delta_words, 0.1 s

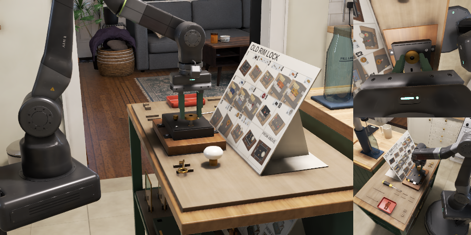R 31 433 1344, 0 100 0, -98 -1 -22, 39. Base. Camera 542, -1 31 95, 100 2 0

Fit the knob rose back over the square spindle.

R down 14 away 1 close 6
